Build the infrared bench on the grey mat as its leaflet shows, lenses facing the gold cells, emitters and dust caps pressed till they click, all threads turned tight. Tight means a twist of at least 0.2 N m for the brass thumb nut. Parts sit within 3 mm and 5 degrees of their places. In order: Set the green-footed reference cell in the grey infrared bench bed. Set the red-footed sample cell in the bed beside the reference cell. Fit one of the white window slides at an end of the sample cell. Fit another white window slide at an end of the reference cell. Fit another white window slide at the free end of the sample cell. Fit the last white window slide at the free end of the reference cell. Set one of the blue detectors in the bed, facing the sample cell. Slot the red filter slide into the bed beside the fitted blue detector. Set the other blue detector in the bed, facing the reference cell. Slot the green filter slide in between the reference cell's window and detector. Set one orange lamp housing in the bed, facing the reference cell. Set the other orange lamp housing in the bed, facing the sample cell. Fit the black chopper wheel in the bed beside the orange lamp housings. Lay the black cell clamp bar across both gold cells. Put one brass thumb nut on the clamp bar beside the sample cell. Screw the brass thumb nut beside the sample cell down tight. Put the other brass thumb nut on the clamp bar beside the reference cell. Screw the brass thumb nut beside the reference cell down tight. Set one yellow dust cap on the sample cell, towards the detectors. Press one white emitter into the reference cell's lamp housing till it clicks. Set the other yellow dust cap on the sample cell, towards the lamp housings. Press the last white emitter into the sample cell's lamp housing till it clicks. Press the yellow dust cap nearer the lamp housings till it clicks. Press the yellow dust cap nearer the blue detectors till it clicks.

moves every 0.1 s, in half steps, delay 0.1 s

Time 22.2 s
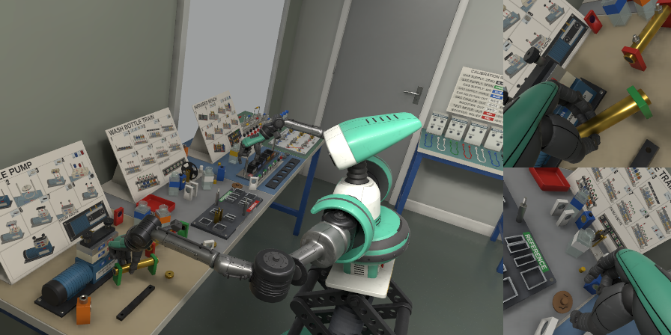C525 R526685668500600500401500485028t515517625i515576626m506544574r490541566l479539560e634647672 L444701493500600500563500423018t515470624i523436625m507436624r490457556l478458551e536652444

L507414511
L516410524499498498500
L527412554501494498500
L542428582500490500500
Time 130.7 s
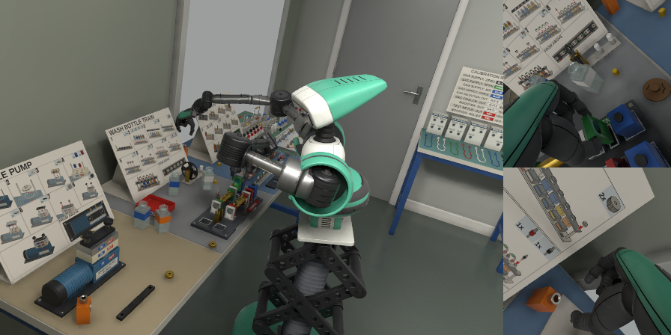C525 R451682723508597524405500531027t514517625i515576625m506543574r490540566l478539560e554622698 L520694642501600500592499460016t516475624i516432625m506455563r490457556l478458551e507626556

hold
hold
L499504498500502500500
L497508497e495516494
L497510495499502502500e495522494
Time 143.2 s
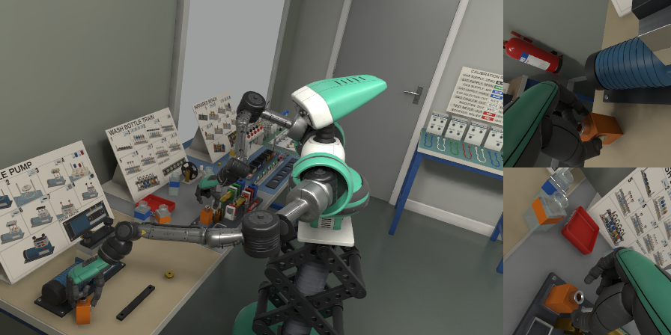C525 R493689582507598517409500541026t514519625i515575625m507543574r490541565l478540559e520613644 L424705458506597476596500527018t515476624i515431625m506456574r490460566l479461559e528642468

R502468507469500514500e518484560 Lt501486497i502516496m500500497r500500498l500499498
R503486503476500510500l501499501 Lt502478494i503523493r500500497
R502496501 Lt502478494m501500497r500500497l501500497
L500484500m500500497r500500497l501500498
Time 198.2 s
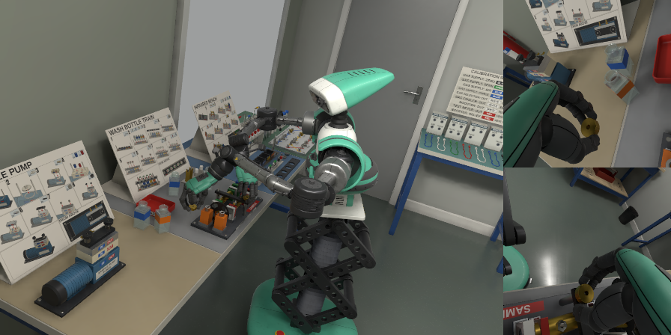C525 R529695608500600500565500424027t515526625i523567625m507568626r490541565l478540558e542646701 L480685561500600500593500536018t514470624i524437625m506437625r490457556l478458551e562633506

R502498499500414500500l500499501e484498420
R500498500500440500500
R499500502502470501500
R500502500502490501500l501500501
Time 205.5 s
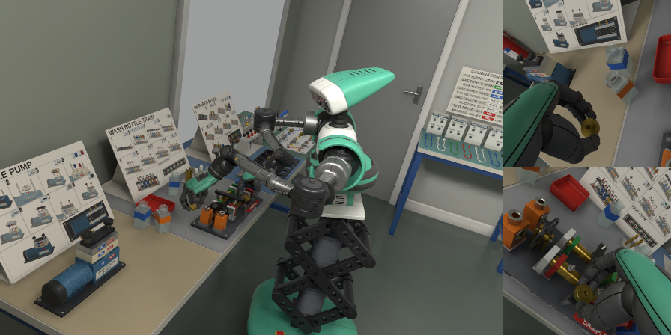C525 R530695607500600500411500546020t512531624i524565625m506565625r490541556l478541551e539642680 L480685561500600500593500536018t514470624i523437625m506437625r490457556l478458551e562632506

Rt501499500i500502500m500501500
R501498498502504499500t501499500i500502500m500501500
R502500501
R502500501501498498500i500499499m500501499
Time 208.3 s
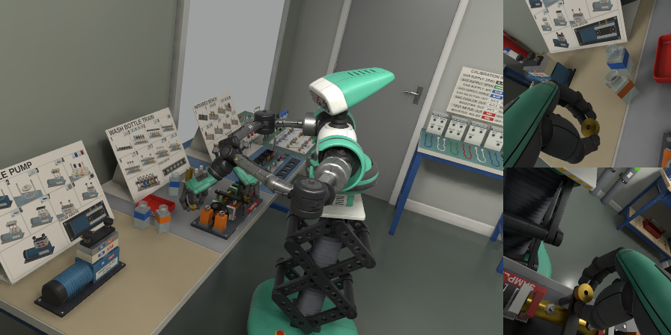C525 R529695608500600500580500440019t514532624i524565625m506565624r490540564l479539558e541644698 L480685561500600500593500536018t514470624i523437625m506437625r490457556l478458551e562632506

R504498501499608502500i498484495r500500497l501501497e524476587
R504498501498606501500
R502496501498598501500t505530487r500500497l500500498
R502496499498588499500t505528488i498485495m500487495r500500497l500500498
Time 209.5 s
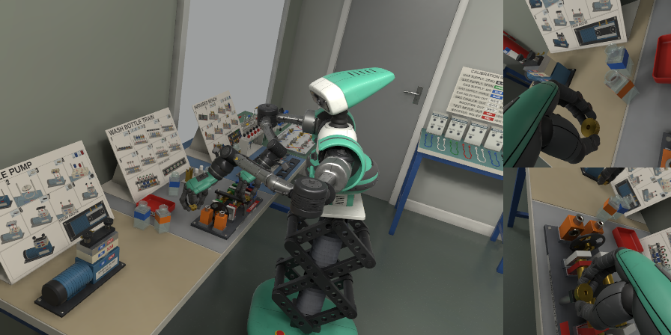C525 R530695608501600500405501470018t514532624i524565625m506564625r490542556l478541551e541643698 L480685561500600500593500536018t514470624i523437625m506437625r490457556l478458551e562633506

R502496494502612501500t504518494i499492497m500493497r500501500e484496387
R501496496502596501500t501508498i499497499m500497499e491486405
R499496496502572501500t500499500i500501500m499500500r500499500
R501496498502542501500i500501500m500501500r500499500
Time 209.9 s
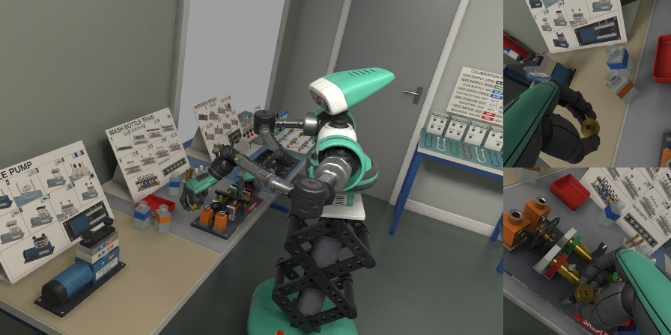C525 R530695607500600500411501546020t513530624i524565625m506565625r490542556l478542551e539643680 L480685561500600500593500536018t514470624i523437625m506437625r490457556l478458551e562633506

Rt501499499i500502500m500501499
R502500501502504499500t501499499i500502500m500501499
Rt501499500
Ri500499500
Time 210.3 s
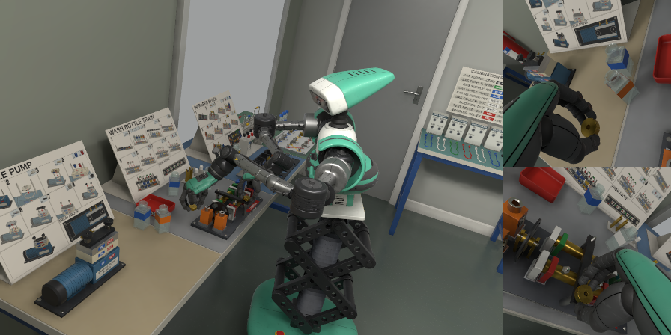C525 R530695607500600500415500553024t514528623i524568625m506567624r490542556l478542551e539644678 L480685561500600500593500536018t514470624i523437625m506437625r490457556l478458551e562633506

Rt501498501i500501501m501501501r500498510l501497509
Ri500500501m501500501r500498509l501497508
R500498500500490500500
R500498500498470499500r500500502l500500502e496476526
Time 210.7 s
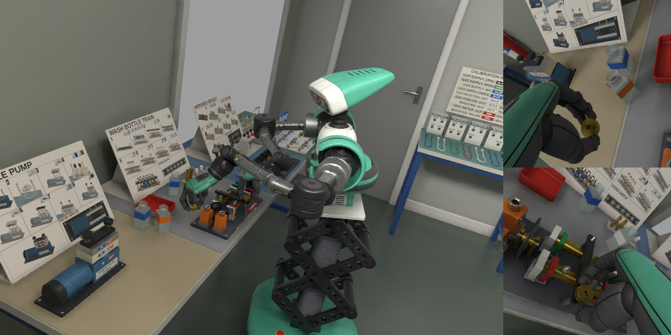C525 R530695607501600501415500552027t515527624i524568626m507568625r490540565l479539558e539644678 L480685561500600500593500536018t514470624i523437625m506437625r490457556l478458551e562633506

R499498502498444501500e494446546
R499496504499414502500
R499498504500396500500r500501501
R499498504500388500500
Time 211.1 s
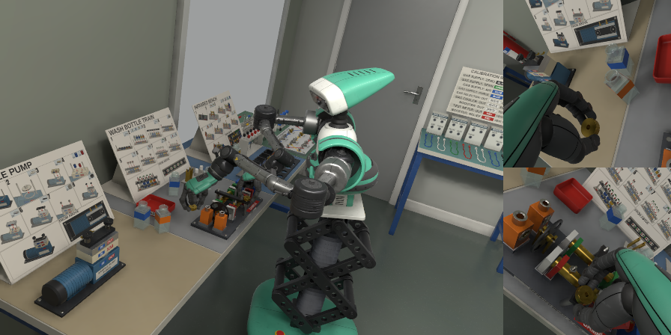C525 R530695607500600500400500496026t515526624i524568626m507568625r490540566l479539559e539635692 L480685561500600500593500536018t514470624i523437625m506437625r490457556l478458551e562633506

R501498504500386500500
R501498502500386500500e531482593
R499500502500392500500
R498498501498404499500
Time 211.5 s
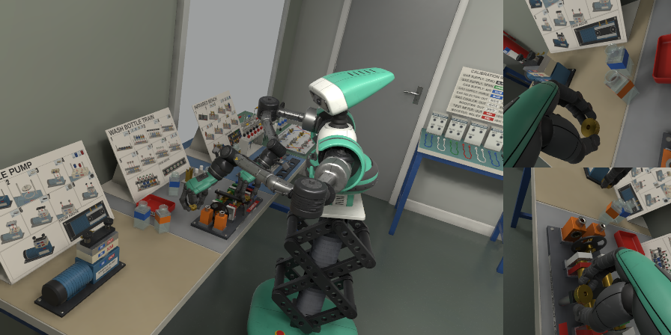C525 R530695608500600502434501425026t515526624i524568626m507568625r490540566l479539560e544631710 L480685561500600500593500536018t514470624i523437625m506437625r489457556l478458551e562632506

R498500501499414498500
R496498501498420499500
R496500501498422499500
R498500499498422499500
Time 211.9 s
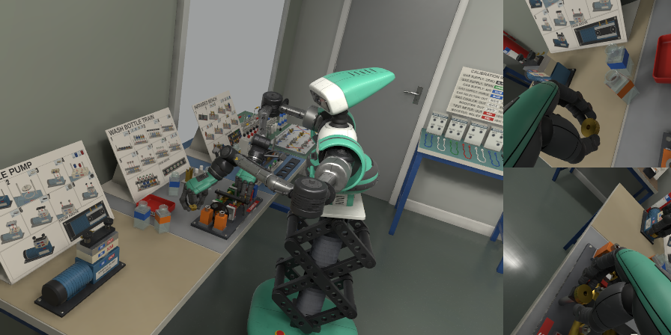C525 R529695608500600501481501402026t515526624i524568626m507568625r490540566l479539560e546630713 L480685561500600500593500536018t514470624i523437625m506437625r490457556l478458551e562632506

R498500499500414500500e489576474
R498500499501400498500i500499499
R500502500501388498500
R499498498500386500500i500498500m500499500
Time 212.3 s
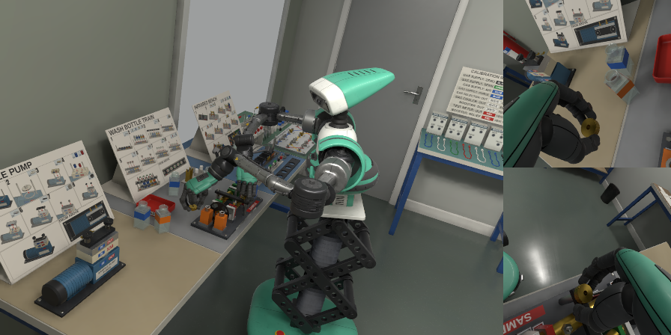C525 R529695608500600500546500411026t515526624i524568625m507568625r490540566l479539560e542644704 L480685561500600500593500536018t514470624i523437625m506437625r490457556l478458551e562633506

R501500498500400500500t500505500i499500500m500494500
R500498500500424500500i499500500m500499500
R499500502500466500500t500502500i500499500m500499500
R499500502502516501500t501509497i500494498m499495497r500500499l500500499e502492515
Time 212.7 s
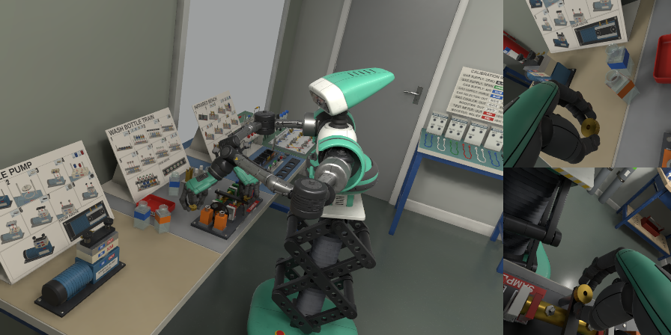C525 R529695607500600500590500457023t515529625i523567625m507566626r490540566l479539560e540646690 L480685561500600500593500536018t514470624i523437625m506437625r490457556l478458551e562633506

R501500502501562502500t502521492i499487496m499488495r500500497l500500497
R501500502499592502500t504531487i498483495m499483493l501500497
R501498502500608500500t504531487i498484495r500500497e525484591
R501498502500610500500i498484495m499483493r500500497l501501498
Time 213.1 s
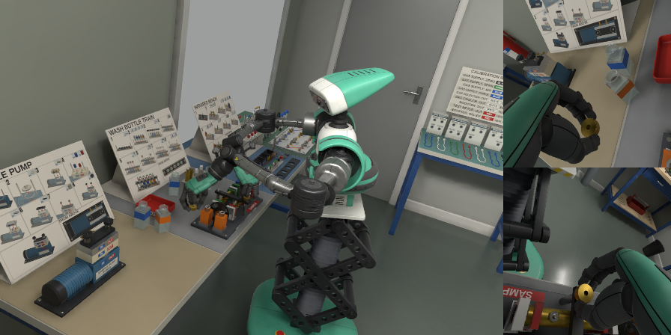C525 R529695608500600501560501420018t515532624i524564625m506565625r490540564l479539557e543644705 L480685561500600500593500536018t514470624i523437625m506437625r490457556l478458551e562633506

R500496500498604501500t504529487i497485495l501500498
R500496500498594501500t504527489i497486496m500484494r500500497l500500498e515452546
R500496500498588501500t503523491i498488497m500487495l500500498e509464526
R500498500499586502500t502521492i498489496m500488495r500500497l500500498
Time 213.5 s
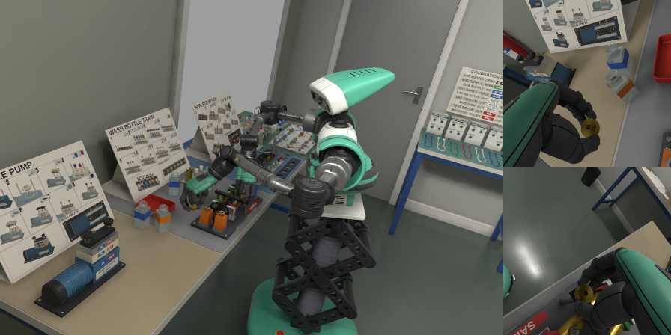C525 R529695608500600501492501400018t516532624i524564625m506565625r491540560l479539554e546636714 L481685561500600500593500536018t514470624i523437625m506437625r489457556l478458551e562633506

R502498501500586500500t501518494i498490497m499490496l500501498
R501498498500590500500t501515495i498492497m500491496r499501498
R501498498498600499500r499501498l500501499
R501496498498610501500i499492498l500501499
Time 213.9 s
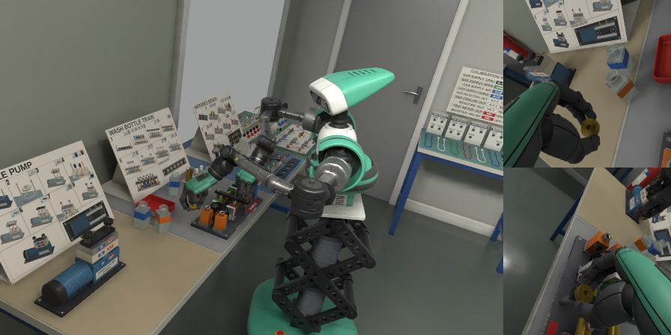C525 R530695608501600501434501425019t515531624i523564625m506564625r490541558l479540552e544637710 L480685561500600500593500536018t514470624i523437625m506437625r490457556l478458551e562633506

R501496496499614502500t501518494i499491498m499490496r500501499e470518405
R501496496502614501500t502521492i499490497m499489495l500501499
R501496496500614500500r500502499e482512388
R501496498500608500500t502515496i499493498m500492497r500501500e488488396
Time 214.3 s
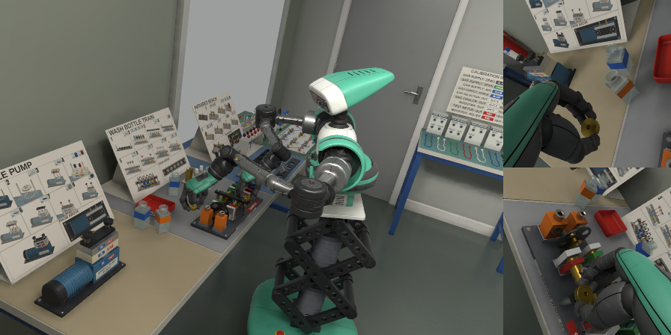C525 R530695608501600500400501498018t514531624i524563625m506564625r490542556l478542551e539642690 L480685561500600500593500536018t514470624i523437625m506437625r490457556l478458551e562633506

R501496498502586501500t501503500i499499500m500498500r500499500
R501496498502560499500t501499500i500501500m500501500l500499501e500502444
R501498498501530498500t501499500i500502500m500501500
Rt500498500i500502500m500501499
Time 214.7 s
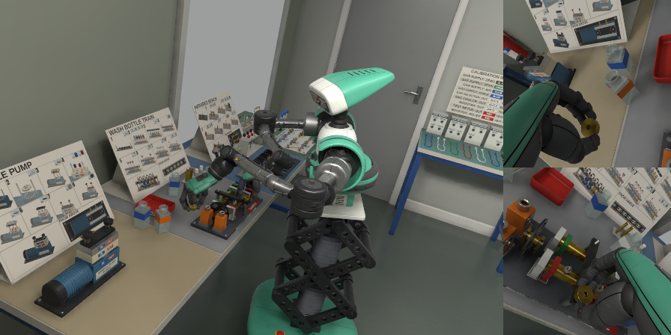C525 R529695607500600500414500551022t514529624i524565625m507567626r490541556l478541551e539641678 L480685561500600500593500536018t514470624i523437625m506437625r490457556l478458551e562632506

Rt500498500i500502500m500501499
R502500501
hold
Lt504478493
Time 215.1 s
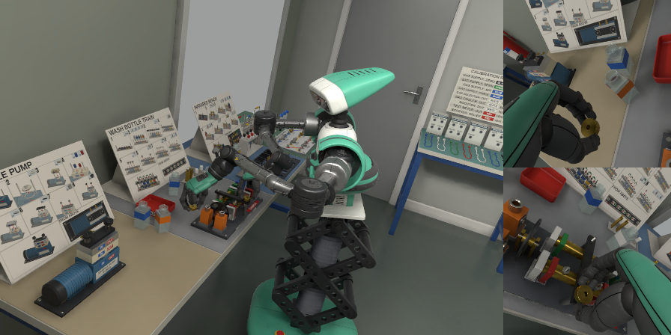C525 R530695607500600500414500552025t514527624i524567625m507568625r490541557l478541551e539641678 L480685561500600500593500536018t514470624i523437625m506437625r490457556l478458551e562632506

R500500500502484501500
R502500501502462501500
R501498502499434502500
R499498502499406502500r500500502l501500501e502464584
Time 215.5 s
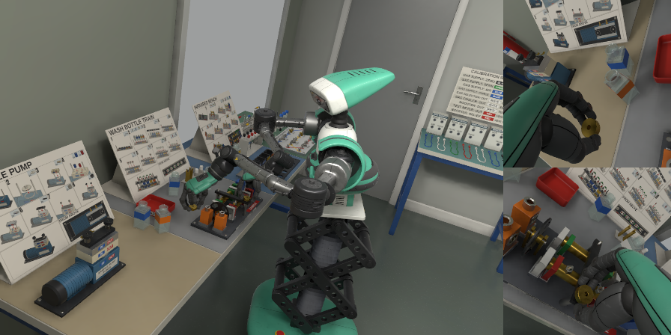C525 R530695607500600500404500528026t514527624i524567625m507568625r490541557l478541551e538639684 L480685561500600500593500536018t516471624i523437625m506438625r490457556l478458551e562632506

R499498504500390500500r500500503l500500502
R501498504500386500500t500499500r500499503l500499503e521472604
R501498504500386500500i500501500r500499506
R499500502500388500500l501498503e530480586 Lt502477492
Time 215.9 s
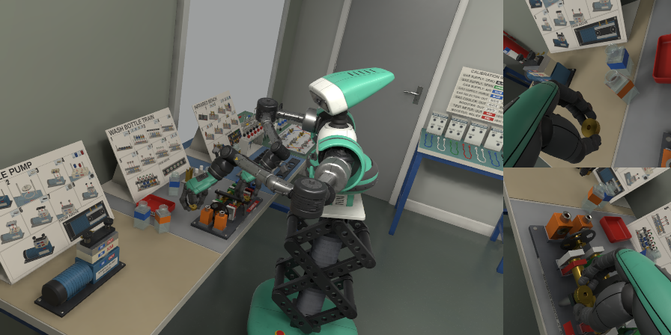C525 R530695608499600501414500449026t514527624i524567625m507568625r490540561l478540554e542632704 L480685561500600500593500536018t516471624i523437625m506438625r490457556l478458551e562633506

R499500502498398499500r500500504l501499503e526470560
R498498501498410499500t501500500r500500502l501499503
R496498501499418498500r500500502
R496498501499424498500l500500502
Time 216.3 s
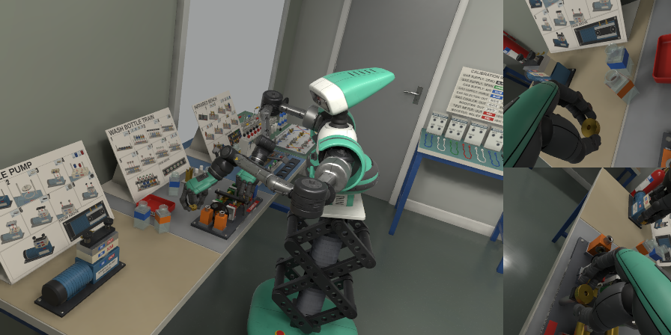C525 R530695608500600501472501404027t515526624i524568625m507568625r490540566l479538558e546627713 L480685561500600500593500536018t516471624i523437625m506438625r489457556l478458551e562633506

R496498501498426499500
R498500499498424499500e494560492
R498500499500414500500e490584476
R500502500500400500500 Lt501477492
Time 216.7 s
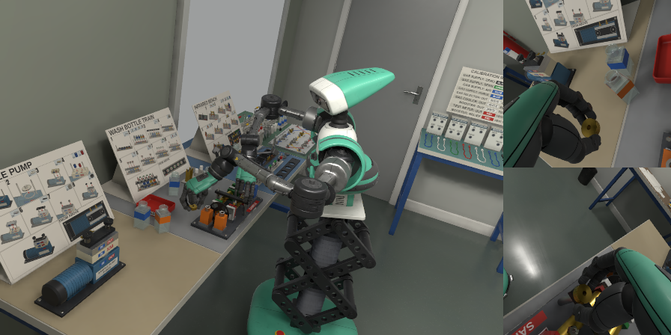C525 R529695608500600500521500402027t515526624i524568625m507568625r490540566l478539559e545637711 L480685561500600500593500536018t516471624i523437625m506438625r490457556l478458551e562632506

R500500500500392500500
R501500498500388500500i499499500m500499500
R499498498500402500500t500504500i500495500m500495500e478506412
R501500498500426500500i500499500
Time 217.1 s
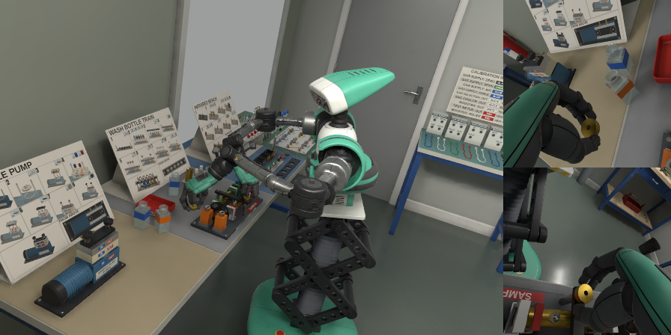C525 R529695608500600499583499444025t515527624i524567626m507567625r490540566l478539559e540644694 L480685561500600500593500536018t515471624i523437625m506437625r489457556l478458551e562632506

R500500500502472501500t500504500i500501500m499500500
R499500502502522501500t500504499i499496499m500498499
R499500504502566501500t501517494i499490497m500492496r500500498l501501498e511494562
R501500504499594502500t503527489i498484495m499485494r500500497
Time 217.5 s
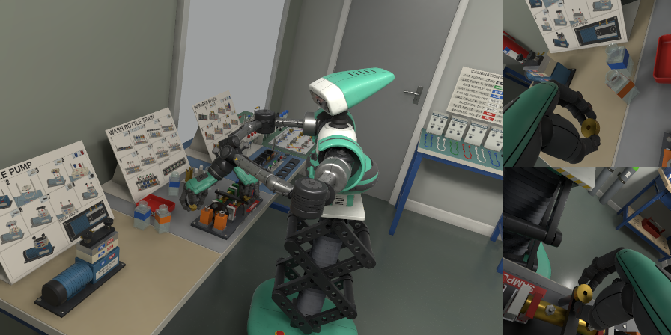C525 R529695608500600500579500438019t515531624i524565625m506565625r490540566l479539559e540644696 L480685561500600500593500536018t515471624i523437625m506437625r490457556l478458551e562633506

R501498502499610502500t504528488i497484494m499484493r500500497l501500497e524476593
R501498502499614502500t505529487i497483494m499484493r500500497l500500498e525454583
R500496500498604501500t504528488r500500497l500500498e520432558
R500496500498592501500t504527489m500486494r500500497l500500498
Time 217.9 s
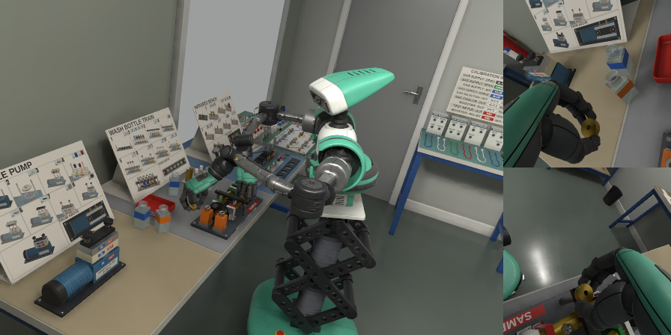C525 R529695608500600501512501401016t515533623i525565625m505563624r490540562l479539555e545635712 L481685561500600500593500536018t515471624i523437625m506437625r490457556l478458551e562633506

R502496499498584499500t503525490i497484495m501488495r500500497l501501498e510470522
R502498499498584499500t503523491i497486496m501490496r500500497l500501498e505522510
R502498499500588500500t503521492i497487496m500491496l500501498
R502496499499596502500t503519493i497488496r500501498l500501498
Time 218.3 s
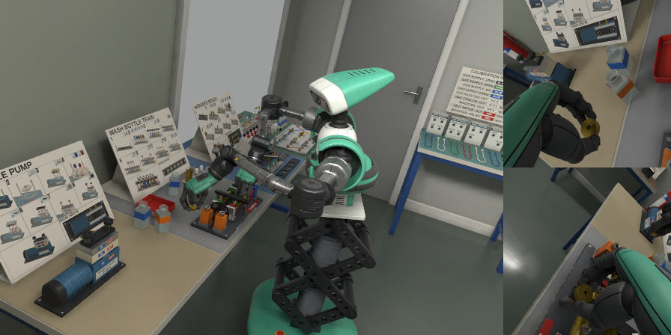C525 R530695608500600500452501412017t515532624i525565625m506563625r490540558l479541553e546634714 L480685561500600500593500536018t515471624i523437625m506437625r489457556l478458551e562633506

R501496496499604502500t503517494i497489497m500492497
R501496496499612502500t502516494l500501499
R501496496500614500500i498490497m501493497r499501499
R501498496500614500500e476526392
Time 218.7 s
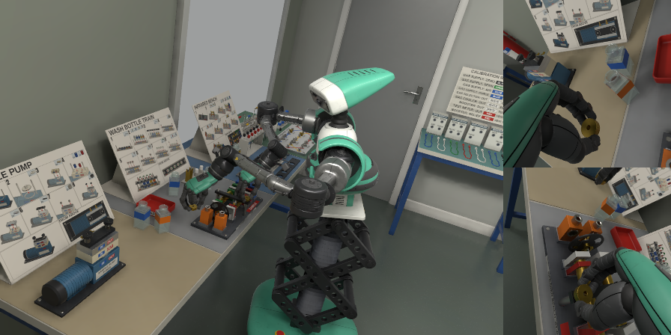C525 R530695608500600500404500472018t515531623i524564625m506563625r490541557l478542551e541640700 L480685561500600500593500536018t515471624i523437625m506437625r489457556l478458551e562633506

R501496496500614500500t503519494i498489497r500501499e482508386
R501496496502604501500t502511497i499494498m500496498e489500397
R501496496502582501500t501501500i500499500m500499500r500499500
R501496496502554501500t501499500i500501500m500501500e503510449
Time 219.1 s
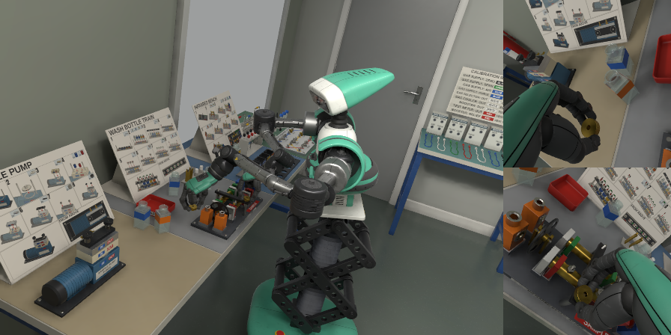C525 R529695607499600500410500543019t513530624i524564625m506564625r490541556l478542551e539643681 L480685561500600500593500536018t515471624i523437625m506437625r489457556l478458551e562633506

R502498499502526499500t502499500i500502500m500501500
Rt502499500i500503500m500501500
hold
Rm500500499
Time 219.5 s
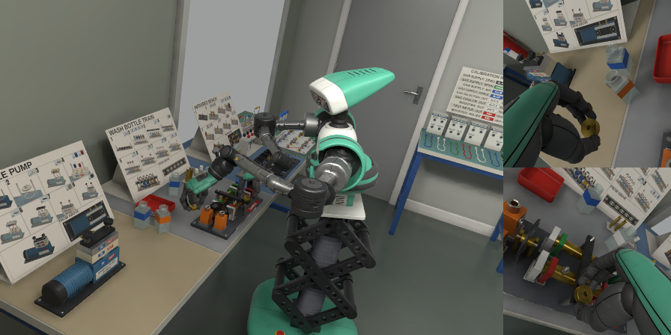C525 R530695607500600501415499553024t515528624i524568626m506567625r490541557l478542551e539643677 L480685561500600500593500536018t515471624i523437625m506437625r489457556l478458551e562632506

hold
R500498500500496500500m499500499
R500498500500478500500
R500498500498454499500e495464536
R499500502498424499500e496440561
